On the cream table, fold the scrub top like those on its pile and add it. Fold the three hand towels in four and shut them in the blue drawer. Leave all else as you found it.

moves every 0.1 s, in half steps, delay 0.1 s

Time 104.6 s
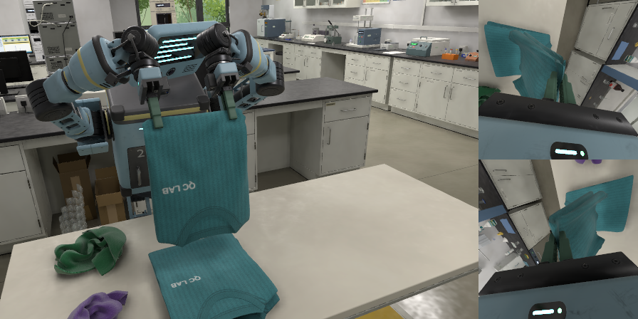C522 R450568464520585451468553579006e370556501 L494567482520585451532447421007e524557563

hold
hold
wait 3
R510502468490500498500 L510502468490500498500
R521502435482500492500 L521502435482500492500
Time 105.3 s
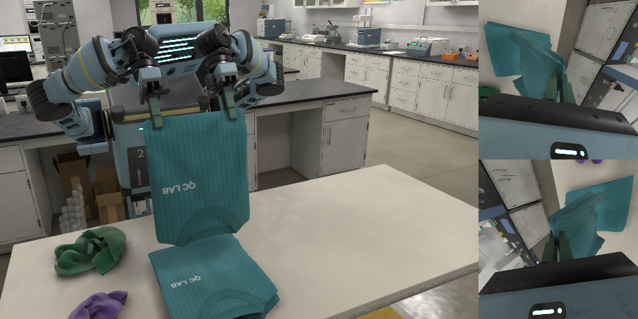C522 R450568463520584450468554578006e370556501 L494567481520584450531446422007e524557563

R525504420479500491500 L526506422479500491500
R524502423478500489500 L524504421477500492500
R523502425476500490500 L524502423476500490500
R523500425476500490500e511512495 L523500425476500490500e484510483
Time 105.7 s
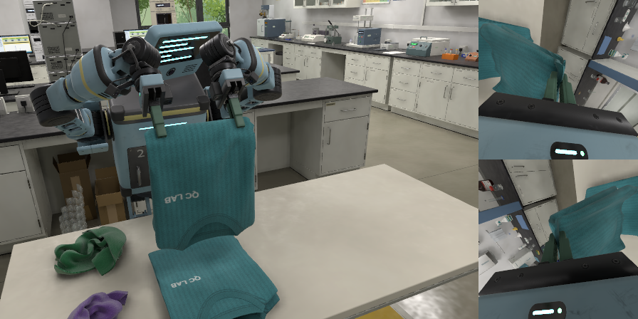C522 R455569447525574438473567569006e373559500 L500568464525575438528433431007e521560559

R522500424476500490500 L523500425476500490500
R523502425476500490500 L523502425477500492500
R523510434480500493500 L522510433480500493500
R522514443484500494500 L522514443482500492500
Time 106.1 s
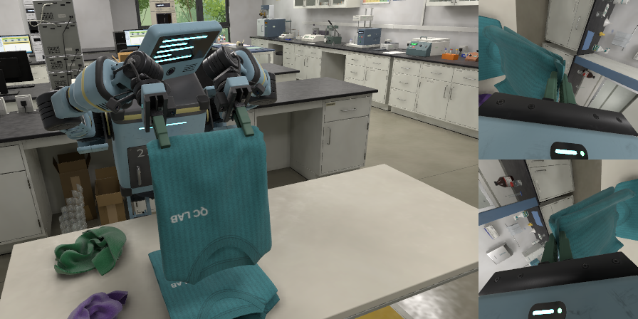C522 R460570431529562427477579558006e376563499 L505568448529562427523422442007e517563554

R522514448484500494500 L521518450484500494500
R520516449484500494500 L520518449484500494500
R520518449484500494500 L520518449484500494500
R522518448484500494500 L520518449484500494500
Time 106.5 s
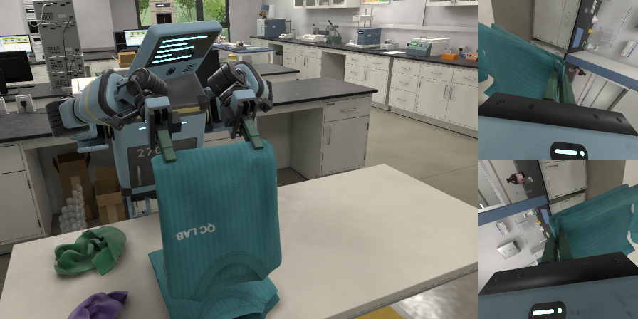C522 R464574419531553421480585549006e382568498 L509572437532553421520415451007e513568550

R521518450484500494500 L520518449484500494500
R521516450484500494500 L520518449484500494500
R520518449484500494500 L520516449484500494500
R519518453486500493500 L519518453485500495500
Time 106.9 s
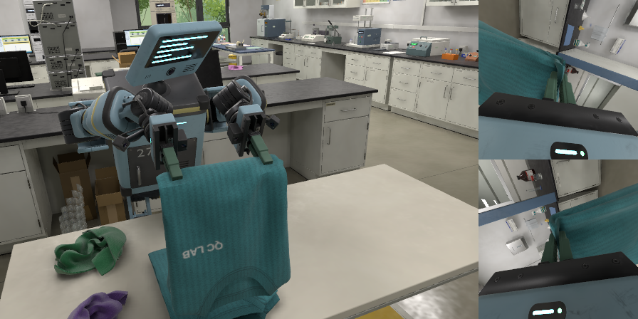C522 R469578408533543416484590540006e389573498 L514576426534543416516410460007e507574546

R513532469491500495500 L511530469490500498500
R505542487 L505544487
R502550495e492516490 L502550495497500499500
R503550497498500501500e492514492 L501550497
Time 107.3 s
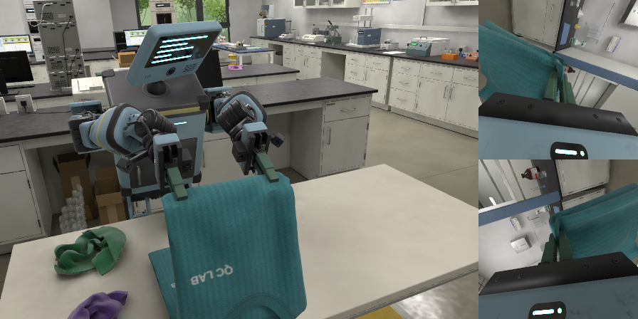C522 R471586402535538414486593535006e394579499 L516584420534538414514408465007e501579542

R502550495e494524492 L500550496e514522503
R500554496e494530492 L502556495e511522500
R500546496 L502544495
R500548500 L500548500
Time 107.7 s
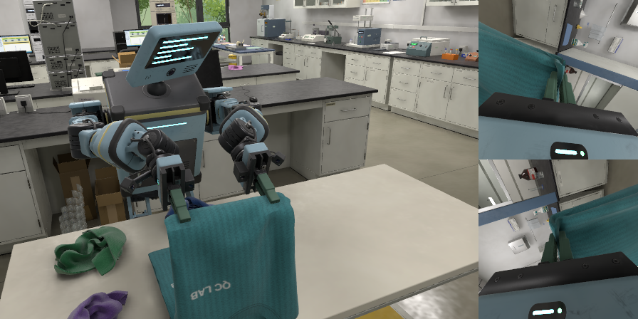C522 R472597401534538414486593535006e393583497 L516595419535538414514407465007e504584543

R494534518503500501500 L492534518503500501500
R485518537505500502500 L486518538505502502500
R481508547508500503500 L483508548508500503500
R479508550508500503500 L481510549508500503500
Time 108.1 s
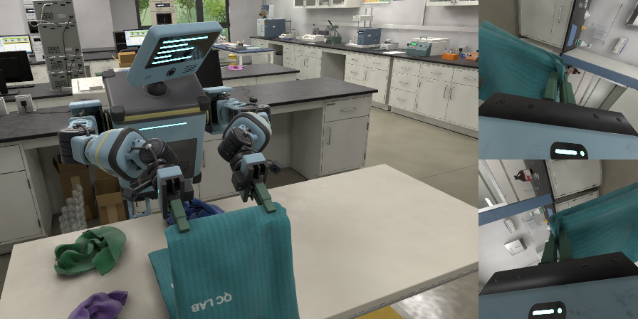C522 R470603406534540415485591537006e387586495 L514602424534540415515409462007e512587545

R481510547508500503500 L481510547508500503500
R480512545509500505500e465484493 L482512546509500505500
R481510547510500504500 L481510547509500505500
R482508544508500503500 L482510544508500503500
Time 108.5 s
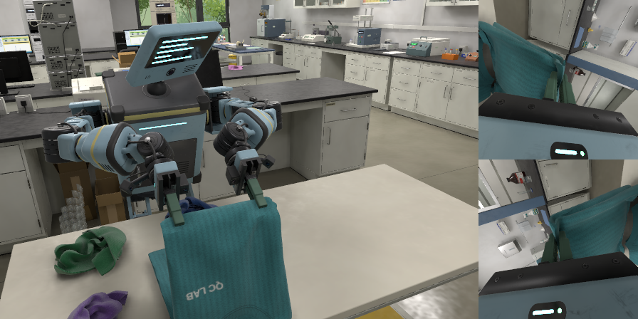C522 R465606417533547418482588543006e377584493 L510604434532547418518412457007e521585550

R489508526505500502500 L490506528
R497502508 L497502508503500501500
L500500500
hold
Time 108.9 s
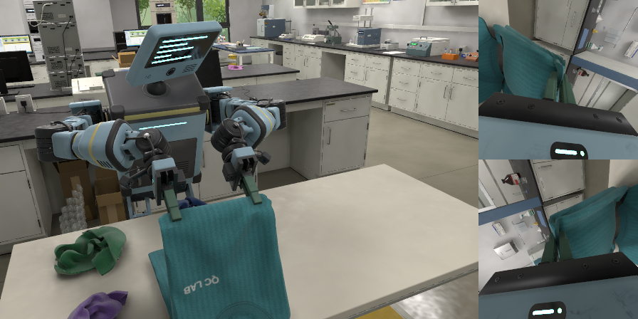C522 R464607422532550420481587546006e373583492 L508606439532550419519413454007e525585552

hold
hold
hold
hold
hold
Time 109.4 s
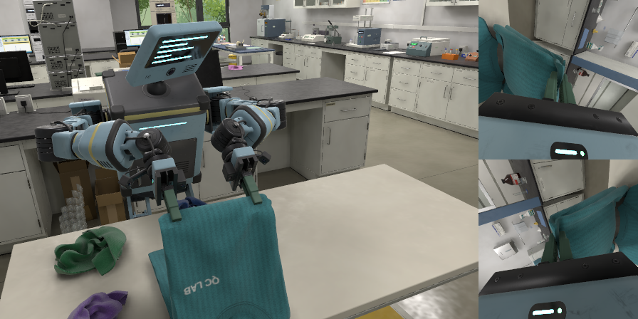C522 R464607421532550420481587546006e373583492 L508605439532550419519413454007e525585552

hold
hold
R493514514503500501500 L495514513503500501500e506496504
R488526529505500502500 L488526529505500502500
R486532534505500502500 L487530536507500501500
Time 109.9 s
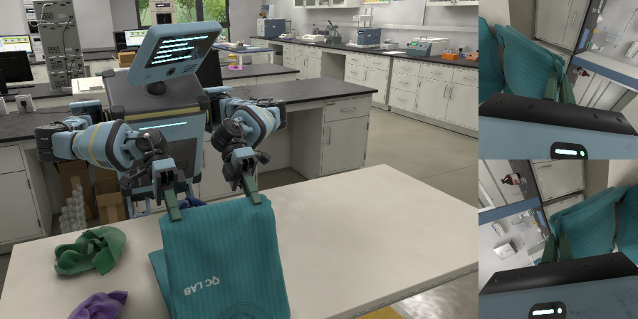C522 R463608423532551420481586547006e372583492 L508607440532551420519414453007e525584553

R487530536505500502500 L487530536507500501500
R486532534508500503500 L487532536506500504500
R486532534508502503500 L487532536506500504500
R486532534506500504500 L486532534508500503500
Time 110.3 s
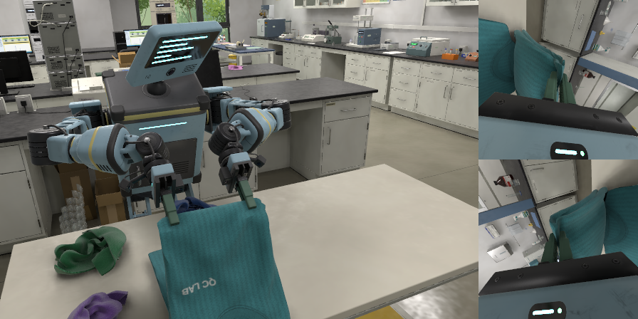C522 R460615430531555422480584551006e368585491 L505613448531555422520416449007e529586556

R486532534506500504500 L486532534507500501500
R485532532507500501500 L484532535505500502500
R486532534507500501500 L487532536506500504500
R487530536506500504500e487502499 L487530536508500503500e510502509
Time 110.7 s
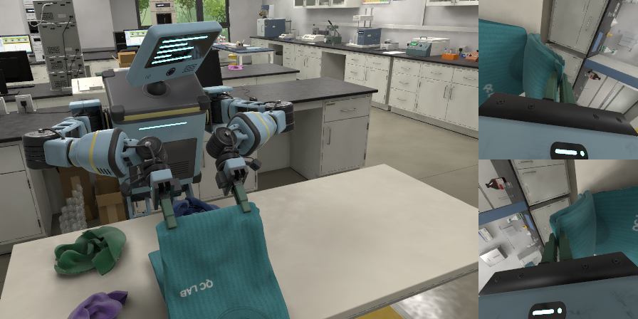C522 R457622438530559425478581555006e364588491 L502620455529559425522419445007e532589558

R484532535506500504500e491502499 L487530536508500503500
R486530534508500503500e491506499 L486530534508498503500
R486532534508500503500e491508499 L486532534508500503500
R486534534508500503500 L484532535507500501500
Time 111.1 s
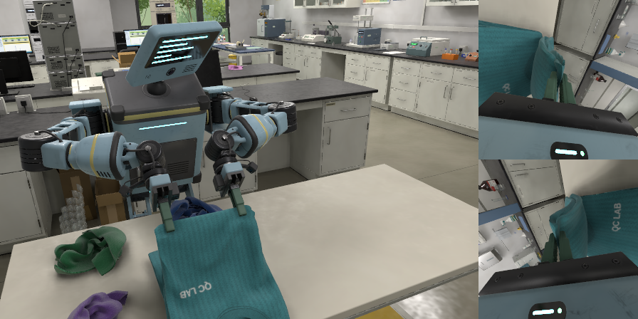C522 R454628445529563428477578559006e361589491 L499627463528563428524423441007e535590560

R486532534508500503500 L487532536507500501500
R486532534508500503500 L487532536508500503500
R486532534508500503500 L488532533509500505500
R486534534509500505500 L488532533510500504500
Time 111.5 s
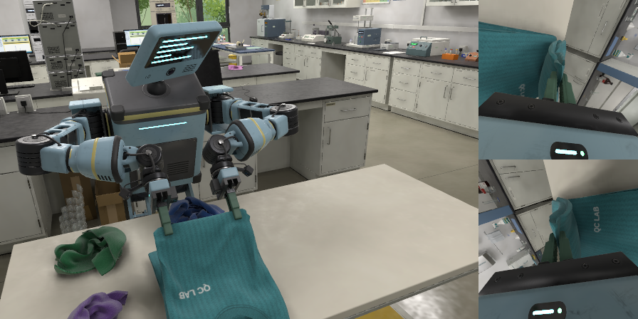C522 R451636453527567431475574563006e359591490 L496634471527567431525426437007e537592561

R487532531509500505500 L486532534510500504500
R487532531510500504500 L486532534510500502500
R485532532510500504500 L488532533510500502500
R486532534510500502500 L488532533510498504500
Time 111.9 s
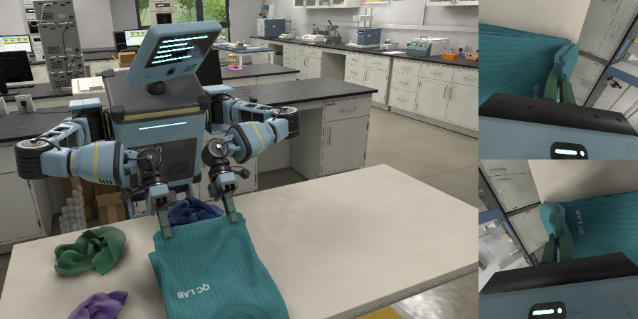C522 R449642459526572435473570567006e357594490 L493640477525572435526431433007e538595562

R488532533508500503500e496506500 L486532534510498504500
R488532533509500505500 L486532534510500504500e503508503
R486532534510500504500 L486532534509500505500e504506505
R486534534510500504500 L486530534509500505500
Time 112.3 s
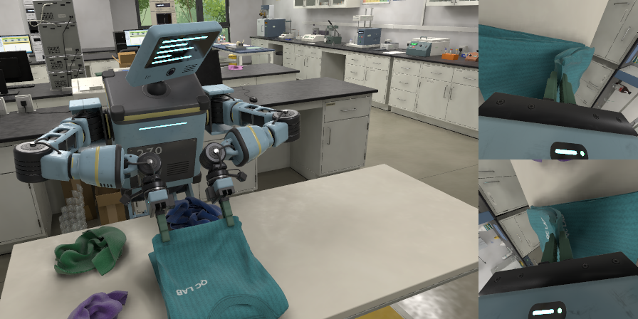C522 R445650467523577441471564571006e356596490 L490648485524577441529437428007e538598563

R485534532510500504500 L486532534510500502500
R485534532510500504500 L486534534510500502500
R486532534509500505500 L486532534510500504500
R486532534509500505500 L486530534510500504500
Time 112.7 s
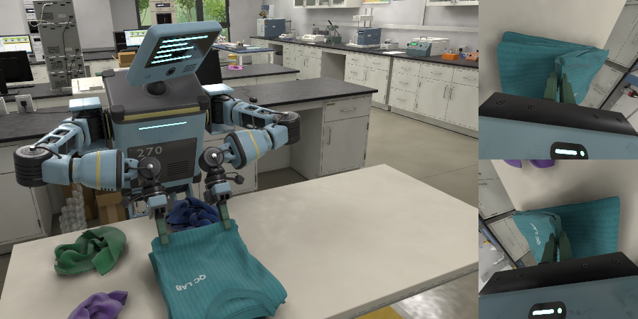C522 R442657474521582446470558576006e355599491 L487655492522581446530442424007e539600563

R487530531508500503500 L488530533509500505500
R491520519505500502500 L493520520505500502500
hold
hold
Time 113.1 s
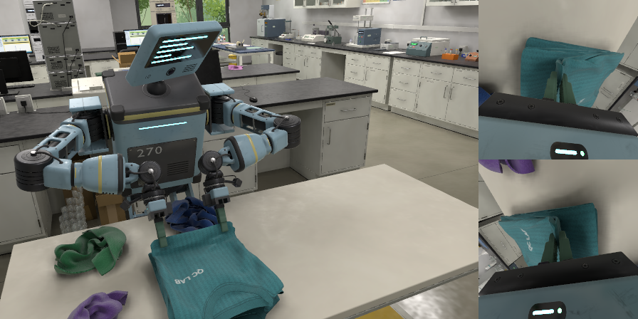C522 R440663481520585450469553579006e355602491 L485661498520585451531447421007e539603564

hold
hold
hold
L501500502
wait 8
R496506510503500501500 L496506512503500501500
R491512521 L492510523
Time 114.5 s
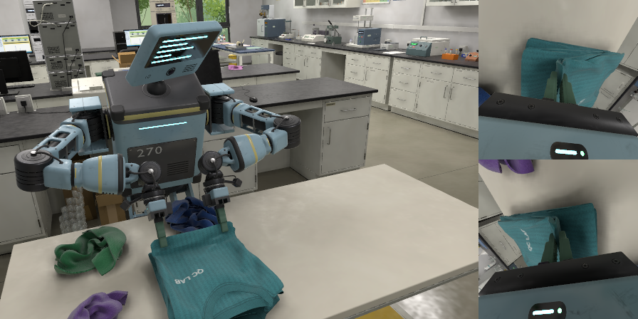C522 R440663481519585450468553579006e355602491 L485661498520585451531447421007e539603564

R489514526503500501500 L491514525503500501500
R490514524 L490514524503500501500
R491512521503500501500 L491512521
R492510518 L492510518505500502500
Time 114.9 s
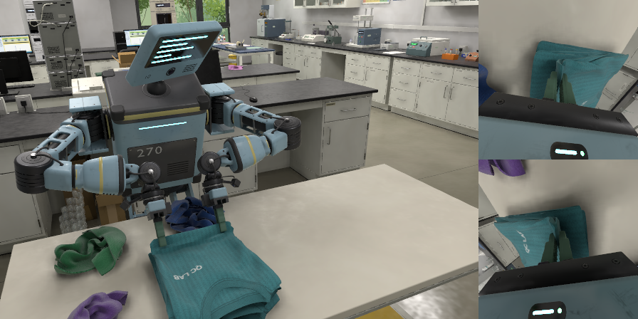C522 R438665485519585452468552579006e354604491 L483664503519585452532448421007e540605565

R494510516503500503500 L494510518e500498500
R495510513505500502500 L494510516
R497506508 L496506510
Re502494499
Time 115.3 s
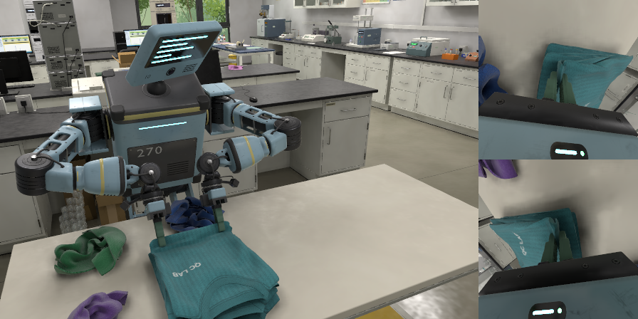C522 R437667489519586453468550580006e354605491 L482666507519586453532449420007e540606565

R499502503
hold
hold
R499498503500500500520 L499500503503500501519
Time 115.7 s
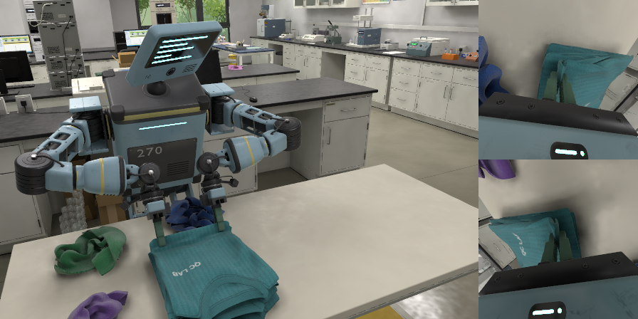C522 R437667489519587454468550580006e354605491 L482666507519586453532449420008e540606565

R498494505 L498496505
R495490509 L496490510
R495484513 L495484515
R491482521508500503500 L491482521508500503500
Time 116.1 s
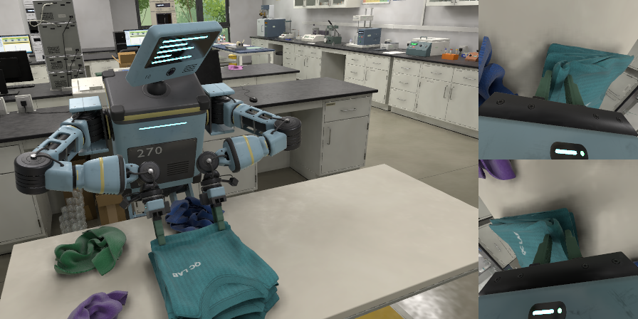C522 R436666490519586453468550580026e354604491 L481665508518587453532450420027e540605565

R489480526516500506500 L488480524513500505500
R489480526516500508500 L489480526518500506500
R489476526516500508500 L492476527518500508500
R486454519521500509500 L498454522521500509500
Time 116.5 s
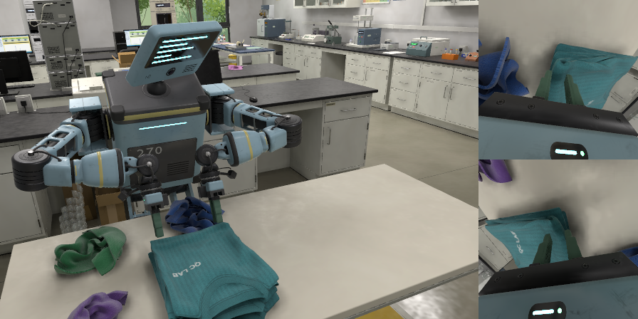C522 R434662495515591461466542584026e353602491 L479661513516591461533458416027e541603565

R482432508524500510500 L507432517524500510500
R480422504525500509500 L511422515525500509500e511450511
R483422501526500511500 L512420512525500509500
R494420481521500509500e499458503 L520420490523500508500
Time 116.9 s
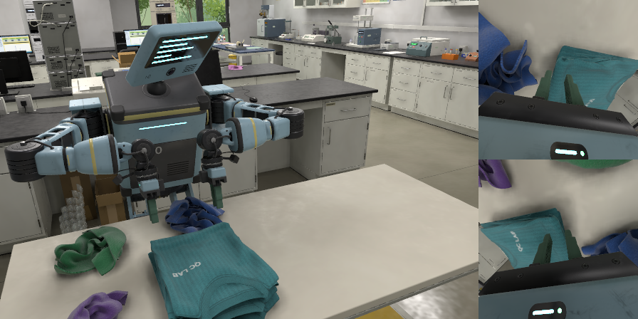C522 R430649498509597477464525590026e350594491 L480648518509597477536475410027e542595567

R505422459516500506500e503456503 L527424465518500508500
R509426449516500506500 L529426455516500506500
R508424447516500506500 L531426455513500505500
R508424447513500505500 L531426455513498505500
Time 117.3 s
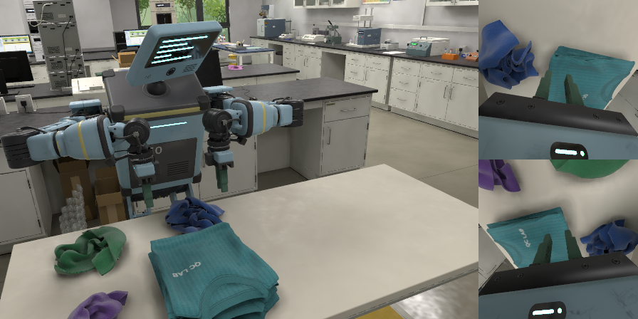C522 R430632491504600491463510593026e351586492 L485630513503600491536491407027e541587567

R508430451511500506500 L528430458512498504500
R505456470508500503500 L517456473508500503500
R502486490 L505486491
hold
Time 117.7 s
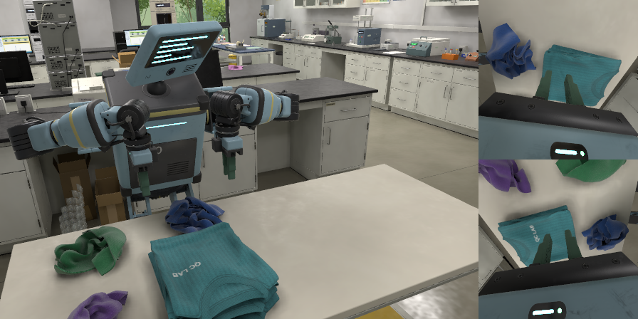C522 R432618482500600500463500593026e357580492 L490617505499600500537500407027e537581563

L501500502499500498500
hold
hold
B499501500
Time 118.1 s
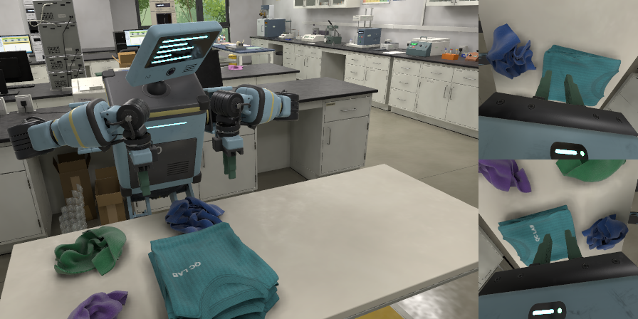C522 R432618482500600500463500593026e357580492 L490616505500600500537500407027e537581563

B497505500
L500500500 B494511500
B491518499
B488523499
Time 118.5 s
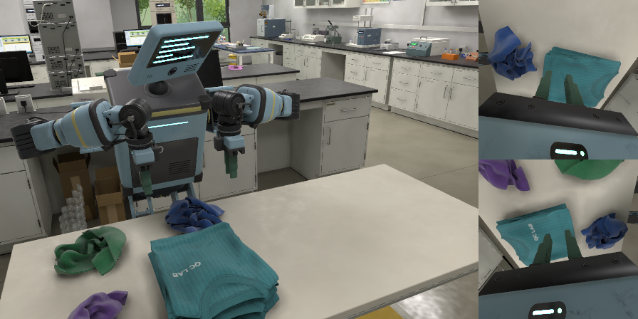C522 R434618484500600500463500593026e358580494 L492617507500600500537500407027e538581565

B485527500
B483530500
B481533499
L501500502 B481535499
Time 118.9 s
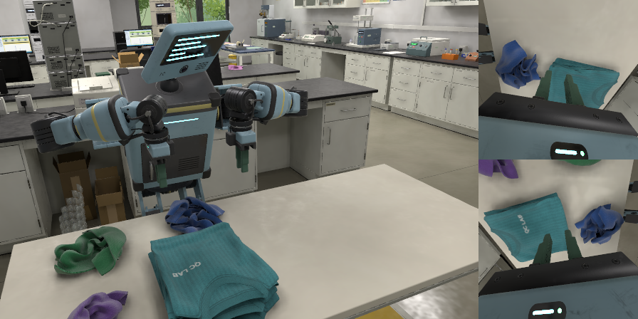C522 R443618495500600500463500593026e366580504 L501617518500600500537500407027e546581575

B481536499
B481535499
B481534499
B482531499
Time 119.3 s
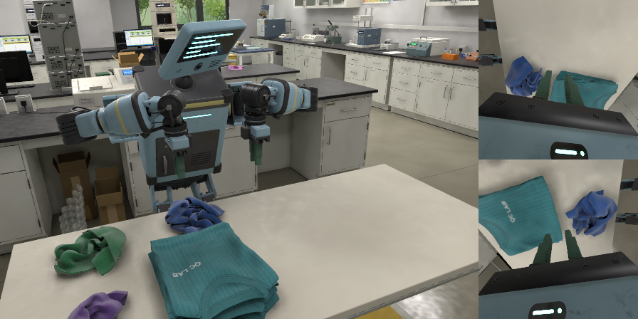C522 R454618509500600500464500593026e377580518 L512617532500600500536500407027e557581588

B485528499
B487524500
B490519500
B492513500
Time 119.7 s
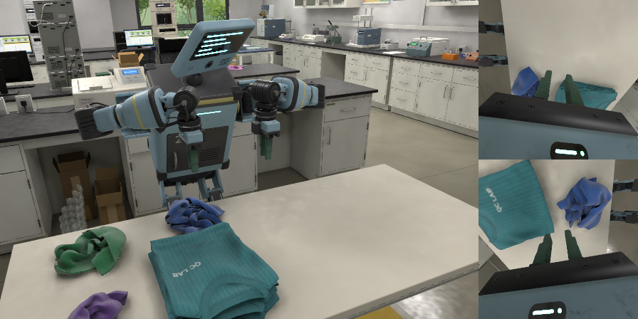C522 R462618519500600500464500593026e386580529 L520617542500600500536500407027e566581599

B496508500
hold
hold
hold
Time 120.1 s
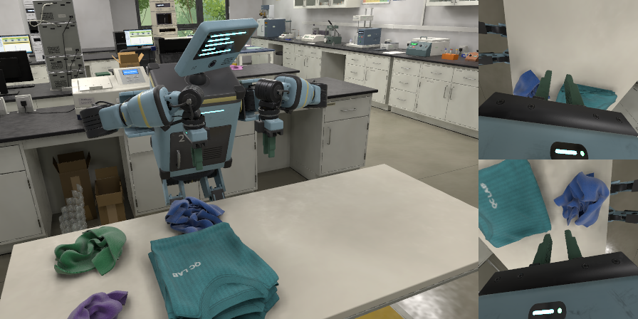C522 R464618522500600500464500593026e389580532 L523617544500600500536500407027e569581602

hold
hold
hold
hold
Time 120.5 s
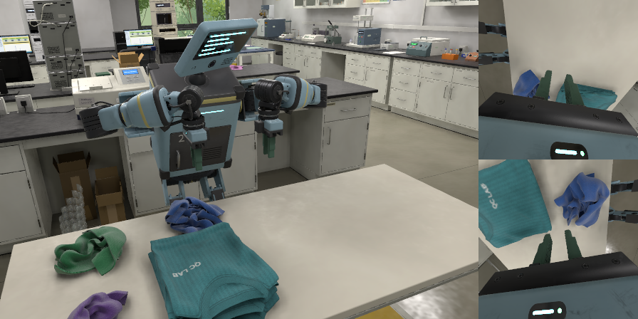C522 R464618521500600500464500593026e389580532 L522617544500600500536500407027e569581602

hold
hold
R489502500500504500520 L485514506500486500520
R478504498500506500500 L470530510500470500500
R473506498500506500500 L463536511500466500500
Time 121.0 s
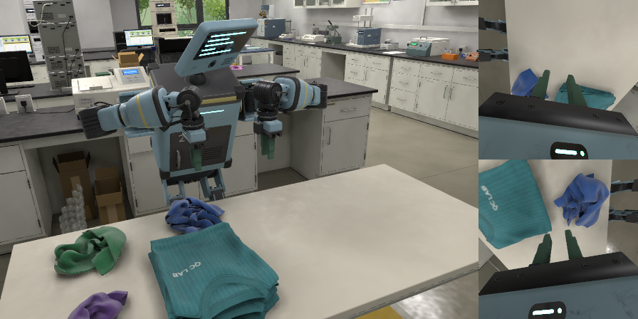C522 R462619521500600500466500594035e388581532 L520619545500600500543500410041e569582602

R473506498500508500500 L464534513500466500500
R475506497500508500500 L464534513500466500500
R475506497500508500500 L466534512500466500500
R475506497500508500500 L466534512500466500500
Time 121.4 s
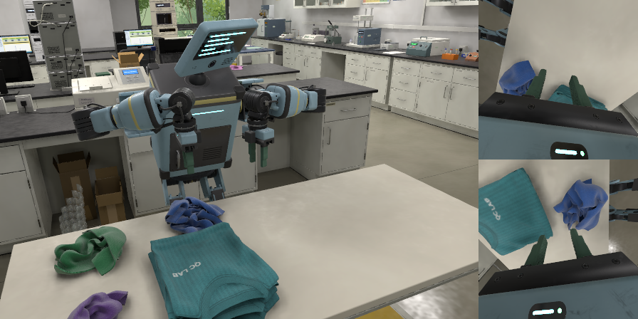C522 R457620521500600500471500596046e382582533 L512626548500600500565500424047e568585600

R473506498500508500500 L464534513500466500500e492504492
R474506500500506500500 L464534513500464500500e489506489
R476504499500508500500 L464534513500464500500
R475506497501508502500 L464534513501466502500
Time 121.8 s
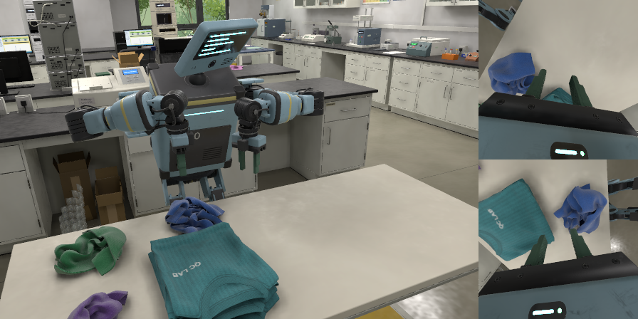C522 R451621521501600500476500597046e377583533 L505634550500600499583499444047e566587598

R475506497501508502500 L467534514501466502500
R473506498500508500500 L466534512500466500500
R473506498500506500500 L464534513500466500500
R473506498500506500500 L464534513500466500500
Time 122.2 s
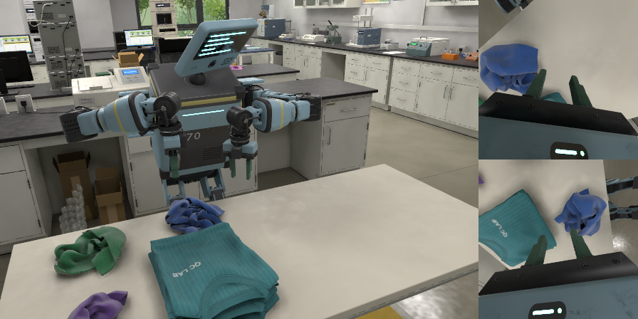C522 R446622520500600500482500598046e372584535 L497641553500600500594500467047e563590595

R475506497500508500500 L466534512500466500500
R475506497500508500500 L466534512500466500500e481510486
R475506497500508500500 L466534512500466500500e479510485
R473506498500508500500 L464534513500466500500e479514485
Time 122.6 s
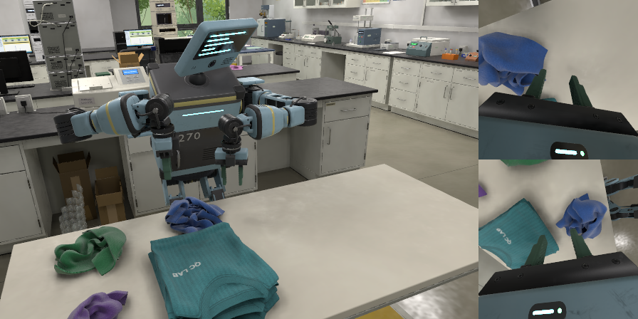C522 R440624520500600500487500599046e366585536 L490649556500600500600500492047e559594592

R474506500500508500500 L464534513500464500500
R475504497500508500500 L464534513501464502500
R475504497500506500500e476500510 L466534512501466502500
R475506497501506502500e474500511 L466534512500466500500
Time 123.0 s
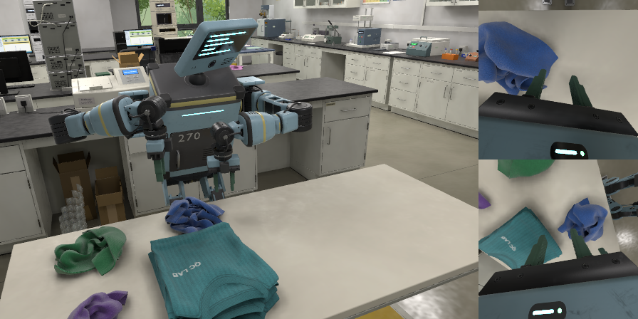C522 R434625520500600500493500600046e361586538 L482657558500600500598500519047e554597588

R478504498500508500500e478502509 L468530511500468500500
R485504500e488498507 L479518507500480500500
Re494502502
hold
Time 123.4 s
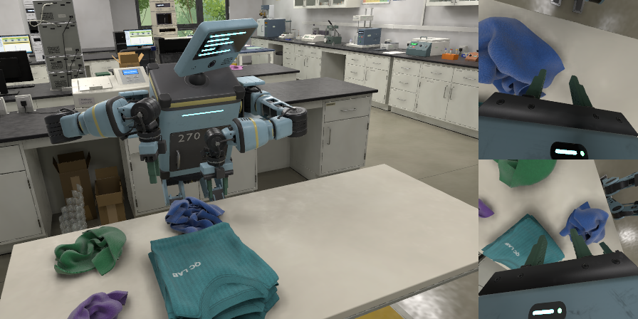C522 R430625519500600499497501600046e357587540 L476661560500600500593500537047e549601586

L503506501
R500494500500500500500
R500500500
L499516498500500500497
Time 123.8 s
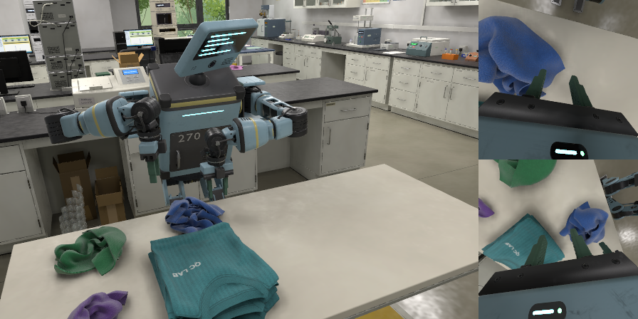C522 R430626520500600500497500600046e357586540 L477662560500600500593500537047e549601586

L496544495
L492562492
L492568490e486532497
L494554492
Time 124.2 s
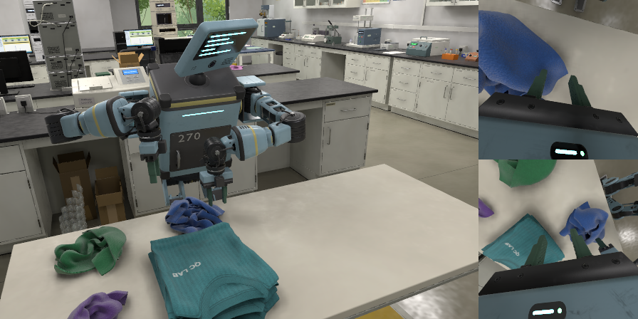C522 R430626519500600500497500600046e357587540 L476672559500600500593500537044e547606586

L497534497
L500520500
L502522499
L502524499
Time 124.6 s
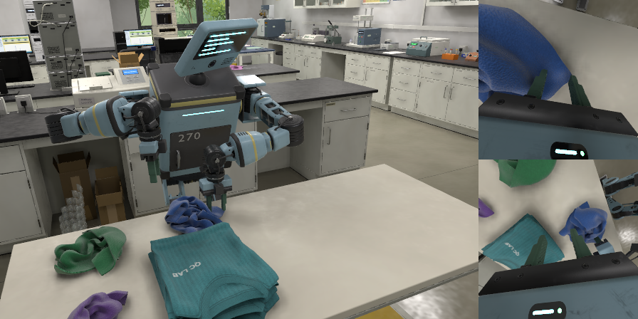C522 R430625520500600500497500600046e357586540 L475677558499600499593501537043e546609586

L503522501
hold
hold
L503514501
L503508501
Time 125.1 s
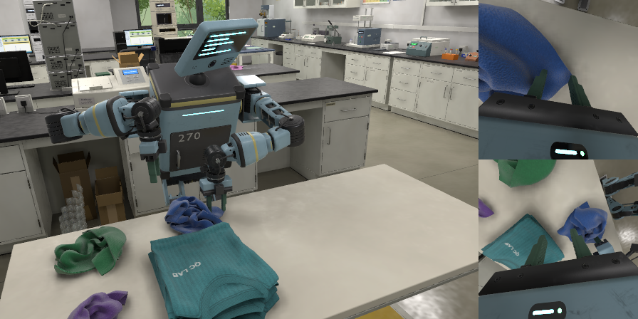C522 R430626520500600500497500600046e357586540 L475677558498600499593503536043e547610586

hold
hold
hold
hold
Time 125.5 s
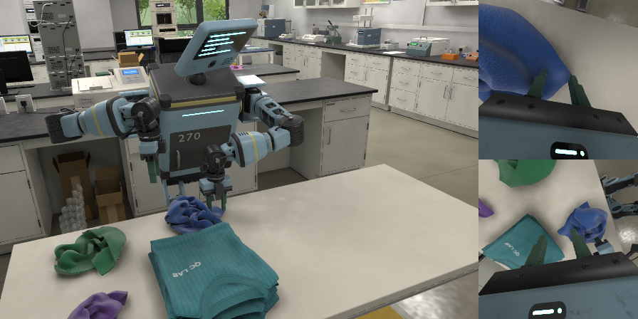C522 R430626520500600500497500600046e357586540 L475677558498600499593502537043e546610586

L502510499501500497492
hold
L503510501503500497492
L505510502
L506510504502500495492
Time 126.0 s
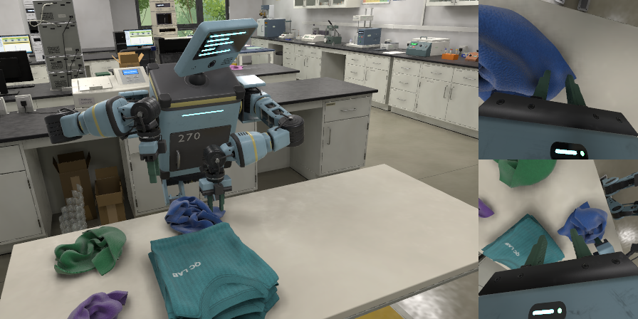C522 R430626520500600500497500600046e357586540 L474677558498600499593502536030e546610586

hold
L505510502501500497492
hold
L506512504501500497494
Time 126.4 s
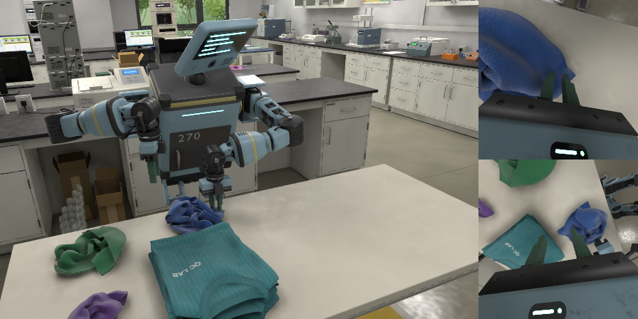C522 R430626520500600500497500600046e357586540 L474677558499600499593502536015e546610586

hold
L505510502503498497497
hold
L503510503501500497497
